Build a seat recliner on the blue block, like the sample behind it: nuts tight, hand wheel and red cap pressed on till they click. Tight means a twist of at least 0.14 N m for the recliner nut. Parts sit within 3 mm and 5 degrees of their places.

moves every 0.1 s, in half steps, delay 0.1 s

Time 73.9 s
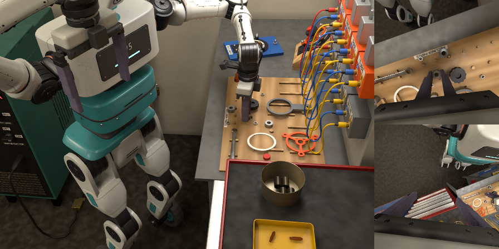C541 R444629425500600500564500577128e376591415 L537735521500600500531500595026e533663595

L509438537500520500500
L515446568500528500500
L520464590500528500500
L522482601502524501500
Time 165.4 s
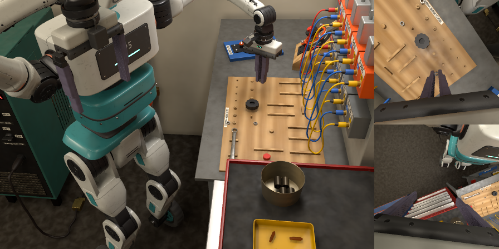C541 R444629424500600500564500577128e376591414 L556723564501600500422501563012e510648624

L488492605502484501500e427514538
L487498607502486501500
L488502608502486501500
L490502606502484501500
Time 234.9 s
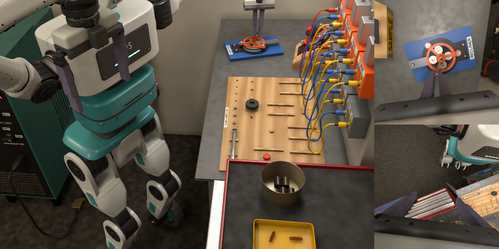C541 R444629425500600500564500577128e376591415 L565725653500600500400500500012e493649633

L500506500
hold
L500502500
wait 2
L497502501500546500500
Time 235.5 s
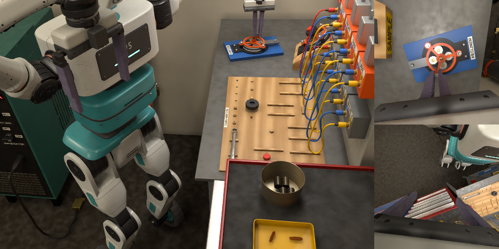C541 R444629425500600500564500577128e376591415 L565726653500600500400500500012e493650633

L494502501500592500500
L495502504499608502500e496506499
L495502504501608503500
L497502505502608501500
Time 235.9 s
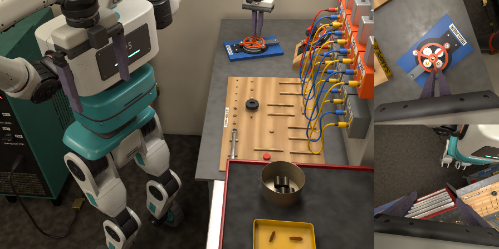C541 R444629425500600500564500577128e376591415 L564726653500600500421500561012e492650633

L497502505500608500500
L498502506502608501500
L500502507502608501500
L501500506500608500500e503506499
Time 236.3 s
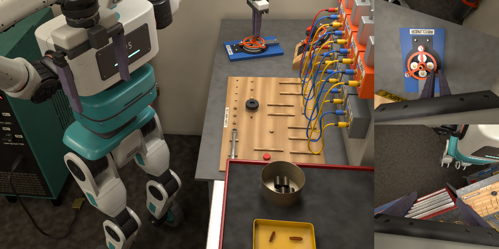C541 R444629425500600500564500577128e376591415 L563726654500600500482500598012e492650633

L503500507502608501500
L503500507502608501500
L506500506500610500500
L506500506500608500500
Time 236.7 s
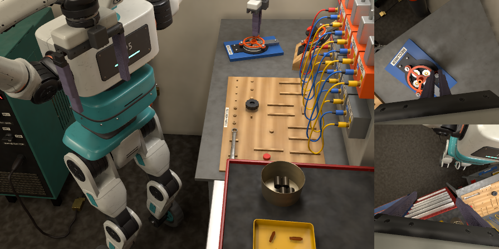C541 R444629425500600500564500577128e376591415 L564726655500600500561500579012e493650633

L507500504500608500500
L508500503500608500500
L508500503501608498500
L507500500501608498500e506506499
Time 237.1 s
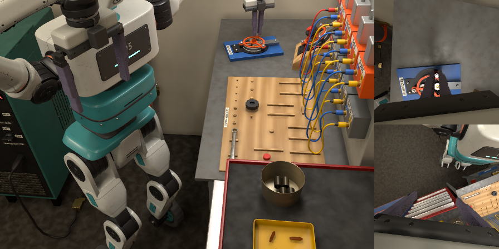C541 R444629425500600500564500577128e376591415 L565727655499600500600501508012e494650632

L507500500500608500500
L508500498500608500500
L507500497501602498500
L506500499499562497500
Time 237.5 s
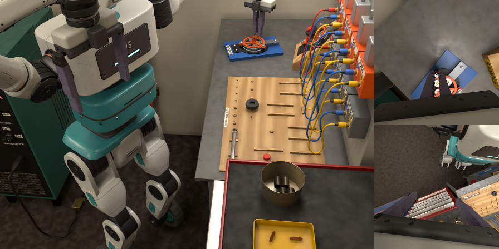C541 R444629425500600500564500577128e376590414 L566727655499600500573501432012e496650631

L504500501500520500500
hold
hold
L500500500500500500500
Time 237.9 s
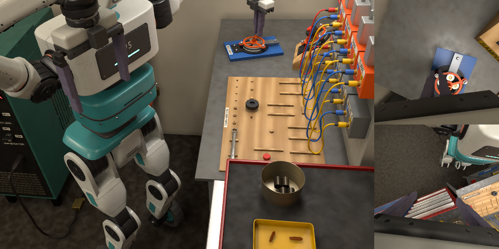C541 R444629425500600500564500577128e376591414 L566727655499600500551501414012e496650631

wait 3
L500500500500500500510
L500500500500500500509
hold
hold
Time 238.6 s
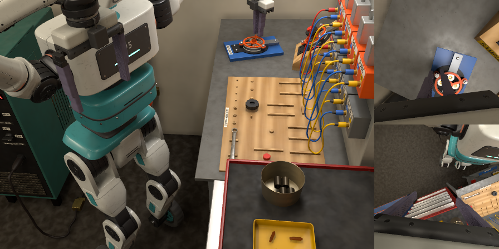C541 R444629425500600500564500577128e376591414 L566727655499600500551501414022e496650631

L500500500500496500500
L499500502501460498500
L496500502501416498500
L495500504501392498500
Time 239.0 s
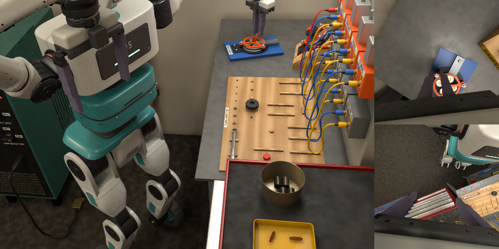C541 R444629425500600500564500577128e376591414 L566727655500600501569501427021e495650631

L494500501500386500500
L496500499498386499500
L496500499500386500500e494506501
L496498499500388500500
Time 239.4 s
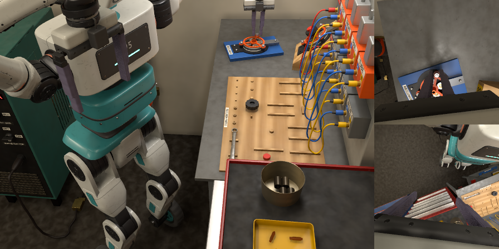C541 R444629425500600500564500577128e376591414 L565727655500600500600500506021e494649632

L498500496500388500500
L498500496500386500500
L498500496500386500500
L498500496500386500500
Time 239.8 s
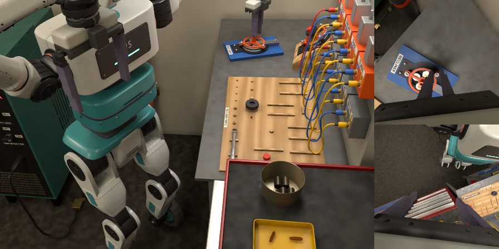C541 R444629425500600500564500577128e376590414 L564727654500600500551500586021e493649633

L499500497500388500500e497504501
L499500497500388500500
L502498497500386500500
L502498497500386500500
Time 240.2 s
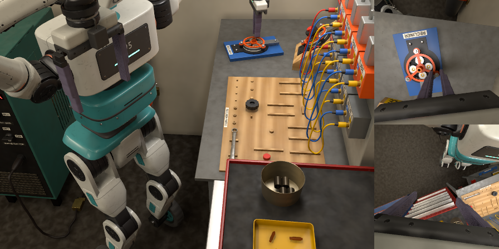C541 R444629425500600500564500577128e376591414 L564726654500600500478500597021e492650633

L501500498500386500500
L503500499500388500500
L502500501500388500500e501504498
L502500501500386500500
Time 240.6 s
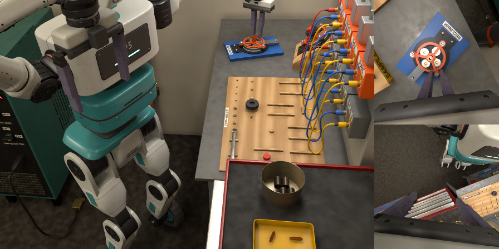C541 R444629425500600500564500577128e376591415 L564726654500600500411499546021e493648632

L502500501500386500500
L502500501501388498500
L500500500501388498500
L500500500500386500500e498504499
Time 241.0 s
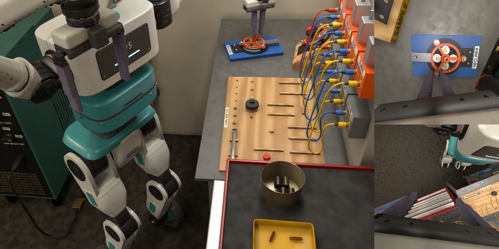C541 R444629425500600500564500577128e376591415 L565726654500600501413500451021e493648632

L500500500500390500479
L500500500500426500500
L500500500501472498500
hold
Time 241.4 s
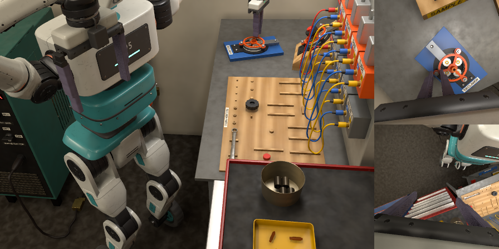C541 R444629425500600500564500577128e376591415 L565726654500600500451500413013e494649632

L500500500500500500500
hold
L500500500500504500500
L500500500500540500500
L500500500499584502500
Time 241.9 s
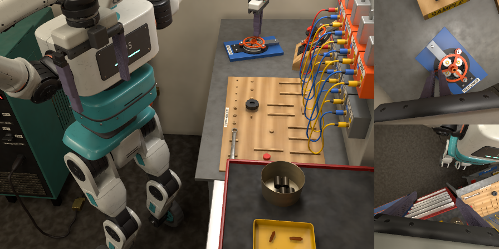C541 R444629425500600500564500577128e376591415 L565726654500600501440501420012e493649632

L500500500499606502500
L500500500500612500500
L500500500500614500500
Re500498500 L500500500499614502500e501508498
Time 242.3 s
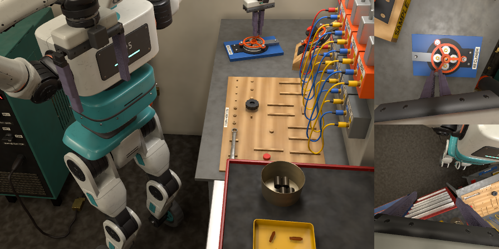C541 R444629425500600500564500577128e376591415 L565726654500600500402500480012e493648632

L500500500499614502500
L500500500500614500500
L502500501500612500500
L502500501500612500500
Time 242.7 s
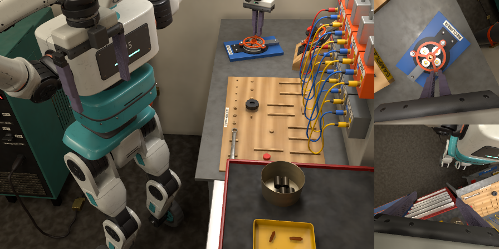C541 R444629425500600500564500577128e376591415 L565726654500600500422500563012e493649632

L502500501500614500500
L502500501500614500500
L502500501500614500500
L502500501500612500500e498506499
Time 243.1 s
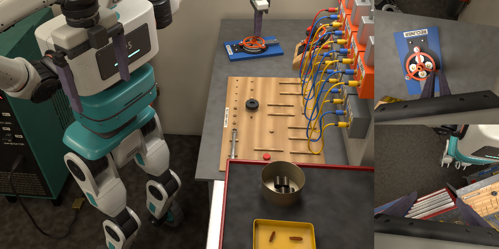C541 R444629425500600500564500577128e376591415 L565726654500600500498500600012e494649632

L502500501500612500500
L502500501500614500500
L502500501500614500500
L502500501500614500500
